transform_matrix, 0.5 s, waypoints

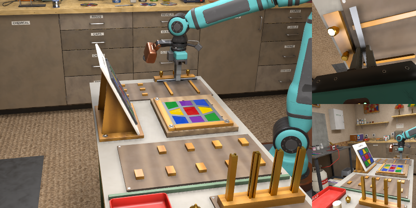R 422 -333 13, 0 0 -100, 26 97 0, 11. Camera 1216 969 571, -43 -80 -41, -89 46 1
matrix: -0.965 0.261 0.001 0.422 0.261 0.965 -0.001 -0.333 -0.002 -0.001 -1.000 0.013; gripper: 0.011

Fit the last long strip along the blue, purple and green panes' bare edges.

matrix: -0.965 0.261 0.002 0.435 0.261 0.965 -0.001 -0.302 -0.002 -0.001 -1.000 0.044; gripper: 0.008
